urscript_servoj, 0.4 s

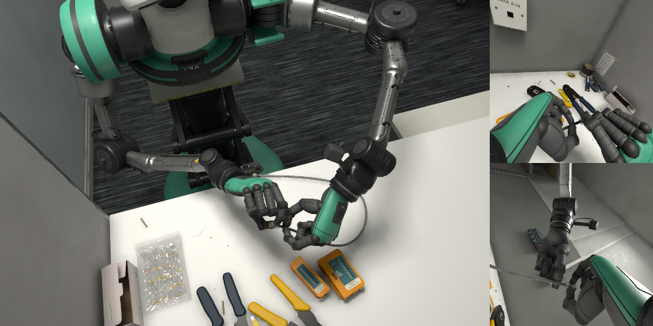R joints 39 12 -51 107 -63 -31 46, 602 82 168, 97 8 -23, 15 55 82, 0, tips 18 36 106, 19 54 107, 6 45 62, -10 43 56, -22 42 51. L joints 101 56 -91 92 126 -41 25, 597 99 142, -29 -75 -59, -96 24 16, 0, tips 18 -37 107, 19 -51 108, 7 -45 62, -10 -43 55, -22 -42 51. Torso joints 145. Camera 842 19 791, -54 6 -84, 24 97 -9
servoj([0.6755, 0.2174, -0.8844, 1.8637, -1.0934, -0.5372, 0.8039]) # right
rq_move(255) # right
set_thumb([0.018, 0.036, 0.106]) # right
set_index([0.019, 0.054, 0.107]) # right
set_middle([0.006, 0.045, 0.062]) # right
set_ring([-0.010, 0.043, 0.056]) # right
set_little([-0.022, 0.042, 0.051]) # right
servoj([1.7597, 0.9780, -1.5857, 1.5983, 2.2019, -0.7129, 0.4357]) # left
rq_move(255) # left
set_thumb([0.018, -0.037, 0.107]) # left
set_index([0.019, -0.051, 0.108]) # left
set_middle([0.007, -0.045, 0.062]) # left
set_ring([-0.010, -0.043, 0.055]) # left
set_little([-0.022, -0.042, 0.051]) # left
set_torso([0.145])

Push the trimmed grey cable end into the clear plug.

servoj([0.6754, 0.2171, -0.8848, 1.8632, -1.0943, -0.5372, 0.8044]) # right
set_thumb([0.019, 0.044, 0.102]) # right
set_index([0.020, 0.048, 0.104]) # right
servoj([1.7655, 0.9780, -1.5825, 1.5971, 2.2014, -0.7202, 0.4420]) # left
set_thumb([0.019, -0.047, 0.102]) # left
set_index([0.021, -0.042, 0.102]) # left
set_ring([-0.011, -0.044, 0.055]) # left
set_little([-0.021, -0.041, 0.051]) # left
